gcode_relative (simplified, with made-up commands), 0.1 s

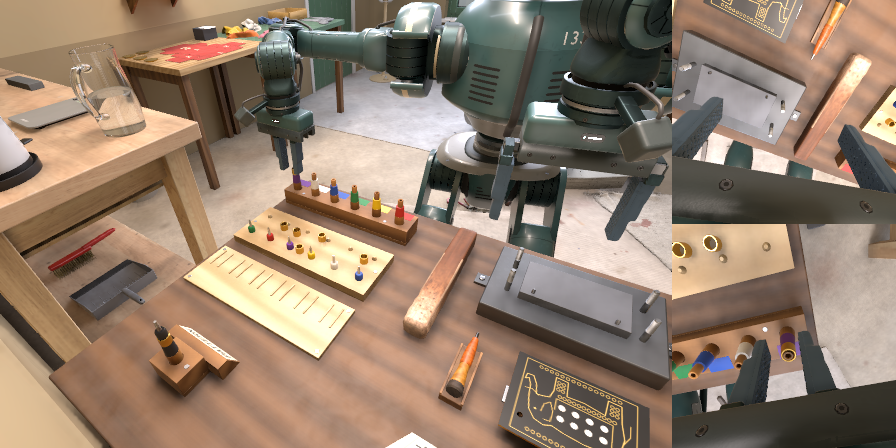R 286 -411 92, 0 0 -100, -21 -98 0, 28. L 478 42 200, 0 0 -100, 0 -100 0, 110. Base. Camera 870 -54 455, -72 -32 -61, -37 93 -5

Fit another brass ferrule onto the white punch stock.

T1 G91 G1 X17.4 Y4.3 Z-3.9
